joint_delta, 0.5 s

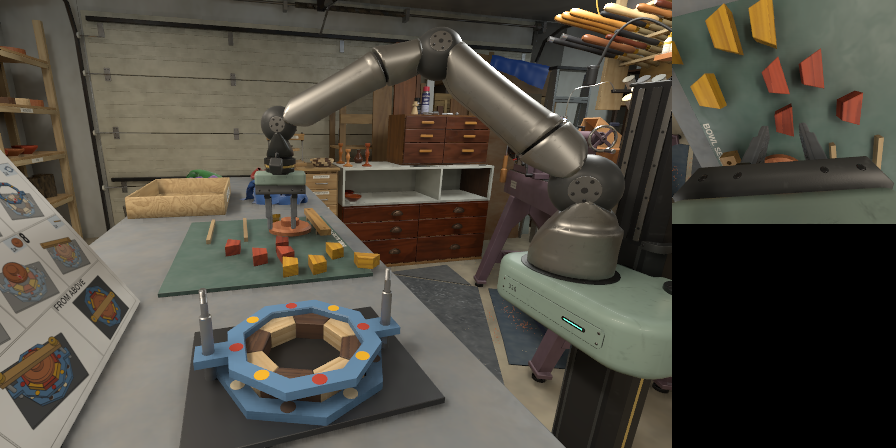R joints 48 45 31 81 -25 61 -96, 573 -285 72, 0 0 -100, 100 -10 0, 42. Torso joints 521. Base. Camera 646 517 293, -24 -93 -27, -97 24 1

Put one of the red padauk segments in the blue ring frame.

R497512494504494484502500 B500500500
